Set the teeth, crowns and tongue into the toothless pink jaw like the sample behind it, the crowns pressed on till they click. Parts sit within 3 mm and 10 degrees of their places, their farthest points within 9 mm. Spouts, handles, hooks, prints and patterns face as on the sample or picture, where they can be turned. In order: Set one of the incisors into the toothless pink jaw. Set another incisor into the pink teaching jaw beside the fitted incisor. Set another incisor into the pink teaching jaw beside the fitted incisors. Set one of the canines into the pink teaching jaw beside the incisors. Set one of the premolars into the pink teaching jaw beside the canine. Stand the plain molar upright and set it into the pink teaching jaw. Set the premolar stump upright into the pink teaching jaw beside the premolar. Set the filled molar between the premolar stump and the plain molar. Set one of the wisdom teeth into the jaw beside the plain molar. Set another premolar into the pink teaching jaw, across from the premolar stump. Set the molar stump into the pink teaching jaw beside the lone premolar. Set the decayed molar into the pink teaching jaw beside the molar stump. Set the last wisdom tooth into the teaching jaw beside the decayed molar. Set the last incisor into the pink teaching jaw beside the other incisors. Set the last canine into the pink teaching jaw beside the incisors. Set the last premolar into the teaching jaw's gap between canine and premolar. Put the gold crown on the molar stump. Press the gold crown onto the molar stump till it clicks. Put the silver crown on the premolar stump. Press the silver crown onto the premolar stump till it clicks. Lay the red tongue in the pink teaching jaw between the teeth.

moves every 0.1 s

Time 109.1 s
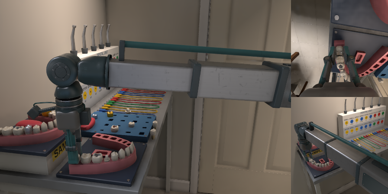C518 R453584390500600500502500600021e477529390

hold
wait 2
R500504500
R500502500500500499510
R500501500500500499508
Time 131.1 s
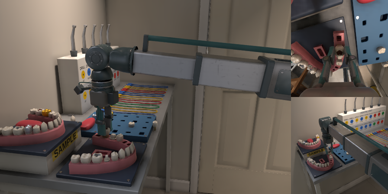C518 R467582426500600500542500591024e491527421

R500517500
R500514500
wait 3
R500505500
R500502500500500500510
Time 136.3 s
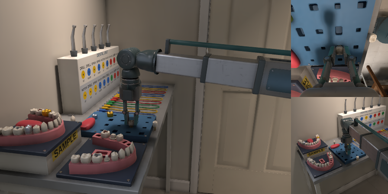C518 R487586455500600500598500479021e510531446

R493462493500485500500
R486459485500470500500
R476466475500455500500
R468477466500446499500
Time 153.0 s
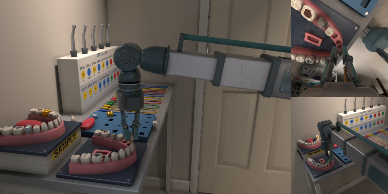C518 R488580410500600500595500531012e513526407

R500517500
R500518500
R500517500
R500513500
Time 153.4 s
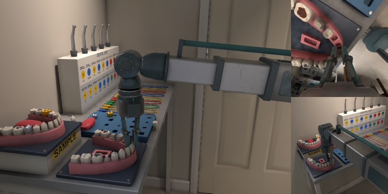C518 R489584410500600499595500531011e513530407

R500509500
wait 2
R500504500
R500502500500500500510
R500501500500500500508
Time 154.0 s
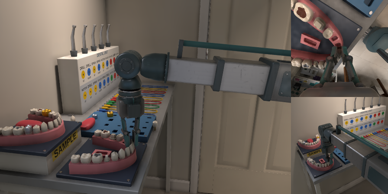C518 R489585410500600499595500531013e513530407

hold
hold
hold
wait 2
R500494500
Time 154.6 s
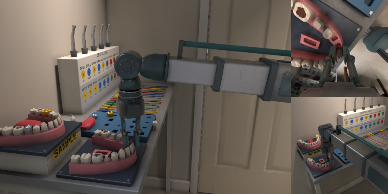C518 R489585410500600499595501531020e513530407

R500487500
R500477500
R497472503500501500510
R482476518500506500500
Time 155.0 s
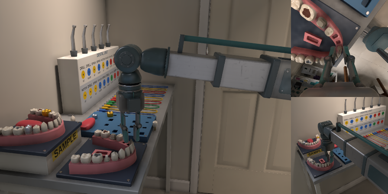C518 R488579410500600499595501531020e513525407

R464485535500513500500
R449493550501522500500
R442498557501528500500
R441499559501533500500
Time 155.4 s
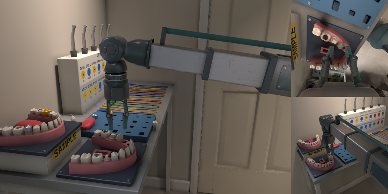C518 R476575422500600500599500512030e500522418

R441500559500535500500
R441500559500535500500
R441500559500535500500
R441500559500535500500
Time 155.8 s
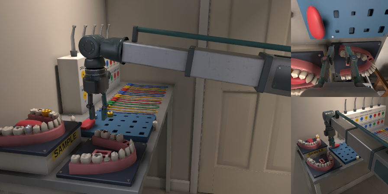C518 R458575441500600500597500475029e481521435

R441500559500535500500
R441501558500534500500
R443502556501531500500
R451507548501524500500
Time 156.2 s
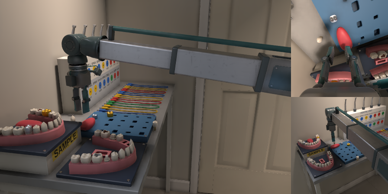C518 R439575460500600499581499441030e463521452

R462514538501516500500
R476519524500509501500
R487520513
R495515505500502501500
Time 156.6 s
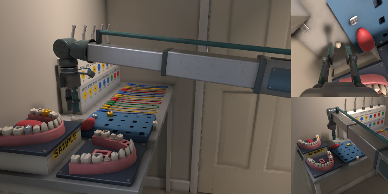C518 R429580470500600500571500430030e453526462

hold
hold
hold
hold
R499504500
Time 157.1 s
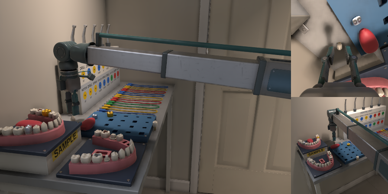C518 R429582470500600500571500429030e453527462

R499509500
R499516500
R500520500
R500519500
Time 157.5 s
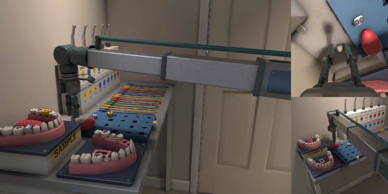C518 R429586471500600500571500429030e452531462

R500514500
R500508500
hold
hold
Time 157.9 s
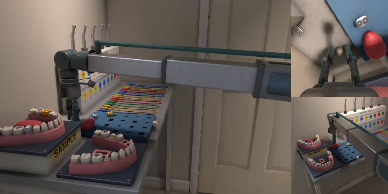C518 R429590471500600500571500429030e452534462

R500500500500500500485
hold
hold
hold
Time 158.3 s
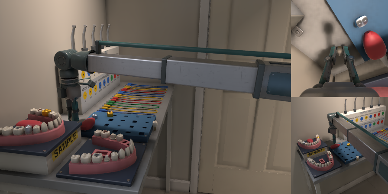C518 R429590470500600500571500429016e452534462

hold
hold
R500493500
R502485499500499500500
R508470493500495500500
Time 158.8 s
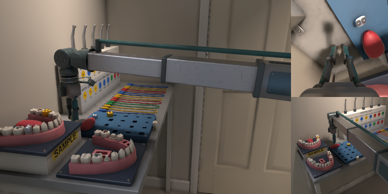C518 R429587470500600500571500430016e453533462

R517459484500489500500
R531456469500478500500
R544461456500468500500
R555472447500459500500
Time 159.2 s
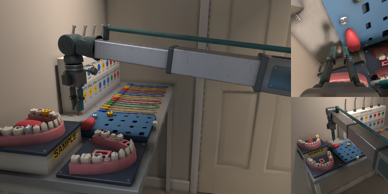C518 R439574461500600500586500448016e460521455

R561482442500455500500
R563491441500453500500
R563497439500452499500
R563499439500452499500
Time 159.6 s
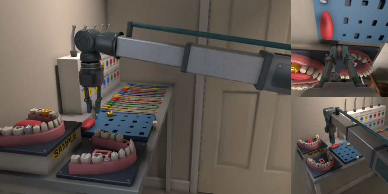C518 R458571442500600500600500497016e480518437

R563500439500452499500
R564500439500454500500
R562502441500457500500
R554508448500467500500
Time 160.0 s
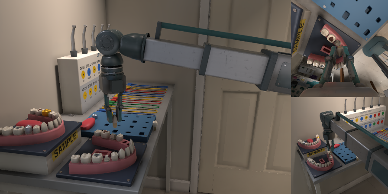C518 R477571422499600501589500545016e499518419

R543516459499478499500
R528521474499488499500
R515521486
R505515494
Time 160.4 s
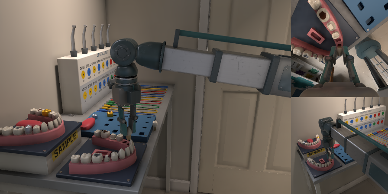C518 R486577413500600500582500558016e511523410

R501508498
hold
hold
hold
R500503500
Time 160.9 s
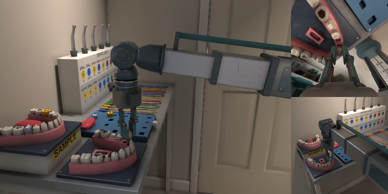C518 R486579413500600500582500558016e511525410

R500507501500500500492
R500513500
R500517500
R500518500
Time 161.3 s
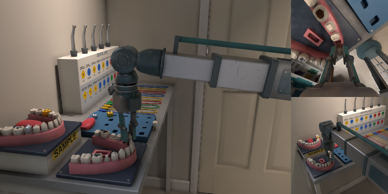C518 R486582413500600500582500558016e511528410

R500517500
R500513500
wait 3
R500504500
R500502500500500500510
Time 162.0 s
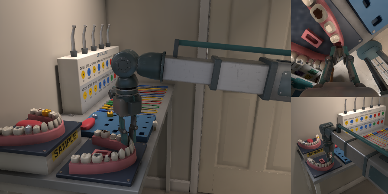C518 R486584413500600500582500558015e511530410

R500501500500500500508
hold
hold
hold
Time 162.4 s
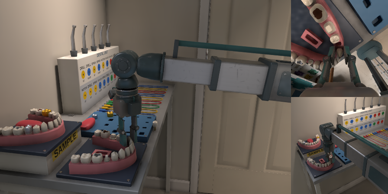C518 R486585413500600500582500558024e511530410

hold
hold
R500494500
R500486500
R500477500
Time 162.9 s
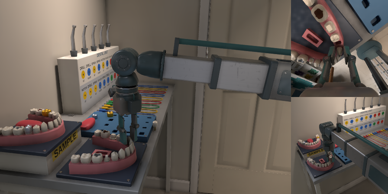C518 R486582413500600500582500558024e511529410

R502472505500498500510
R512475526500489500500
R524482550500479500500
R534490569500469500500
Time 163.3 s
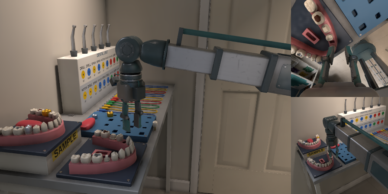C518 R491575422500600500574500568034e513522415

R538496576500463500500
R538501576500459500500
R537506574501459500500
R533514567501464500500
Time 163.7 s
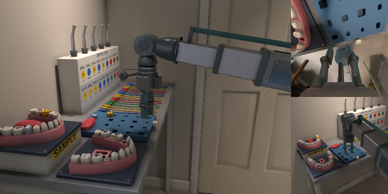C518 R503575445500600499539501592034e525522435

R527523555501471500500
R518526537501481500500
R510524521501489500500
R505516509
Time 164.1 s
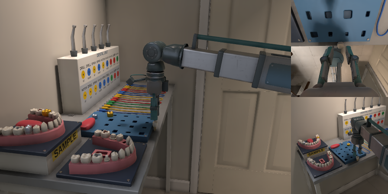C518 R509583457500600500518500598034e531528446

hold
hold
hold
hold
R500507500
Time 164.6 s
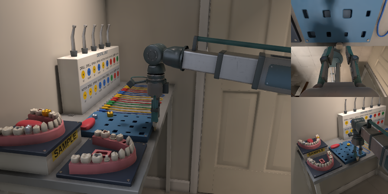C518 R509584458500600500518500598034e532530447

R500513500
R500516500
R500514500
R500509500
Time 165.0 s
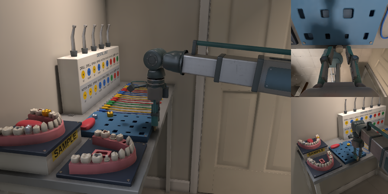C518 R509588458500600500518500598034e532533447

hold
hold
R500501500500500500486
hold
hold
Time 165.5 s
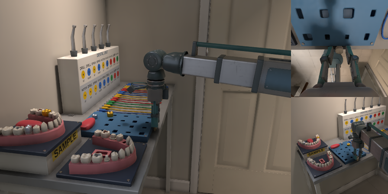C518 R509589458500600500518500598034e532534447

hold
hold
hold
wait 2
R500493500
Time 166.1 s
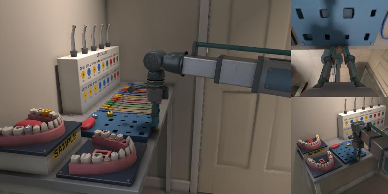C518 R509589458500600500518500598020e532534447

R499485499
R496470494500503500500
R492458486500508500500
R482454470500514500500
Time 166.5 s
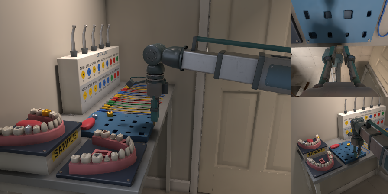C518 R508582456500600500520500598020e531528446

R473459454500520500500
R464472440500524500500
R460484432499527500500
R458493428499527500500
